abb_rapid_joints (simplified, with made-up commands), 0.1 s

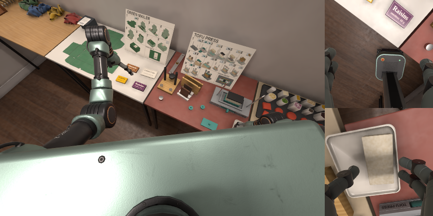R joints -44 64 96 58 -50 -40, 217 -522 66, -2 0 -100, 68 74 -1, 61, tips 0 -40 145, 12 39 146, -12 39 147. L joints 37 -6 76 -5 -113 92, 589 193 266, 0 0 -100, 0 -100 0, 126, tips 0 75 145, 12 -74 147, -12 -74 147. Torso joints 945. Base. Camera 110 -8 832, 39 -4 -92, -11 -99 0
T_ROB_R: MoveAbsJ [-44.3,63.5,96.3,58.3,-49.6,-39.8], v10, fine, tool0;
T_ROB_R: g_MoveTo 61.5;
T_ROB_R: Set_thumb [0.0,-39.9,145.3];
T_ROB_R: Set_index [11.5,38.8,146.4];
T_ROB_R: Set_middle [-11.5,38.7,146.8];
T_ROB_L: MoveAbsJ [36.8,-5.8,75.8,-5.0,-112.7,91.6], v10, fine, tool0;
T_ROB_L: g_MoveTo 126.1;
T_ROB_L: Set_thumb [0.0,75.1,145.4];
T_ROB_L: Set_index [11.5,-74.1,146.5];
T_ROB_L: Set_middle [-11.5,-74.1,146.5];
Set_torso [945.0];
Set_base [0.0,0.0,0.0];

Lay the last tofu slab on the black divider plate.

T_ROB_R: MoveAbsJ [-45.2,63.9,96.4,58.4,-48.0,-41.7], v40, fine, tool0;
T_ROB_R: g_MoveTo 62.0;
T_ROB_R: Set_thumb [0.0,-40.1,145.3];
T_ROB_R: Set_index [11.5,38.5,146.5];
T_ROB_R: Set_middle [-11.5,38.4,146.8];
Set_base [0.0,-0.1,0.0];
